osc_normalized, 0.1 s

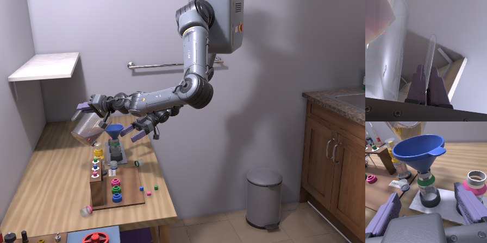R 400 156 106, 51 81 -31, 85 -53 0, 94. L 496 361 297, 98 -8 -18, 19 59 79, 9. Base. Camera -384 1643 717, 31 -90 -31, -95 -31 -3

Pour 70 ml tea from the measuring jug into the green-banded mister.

[0.000, 0.000, 0.000, 0.000, 0.000, 0.000, -1.00, 0.000, 0.000, 0.000, 0.000, 0.000, 0.000, 1.00, 0.000, 0.000, 0.000]
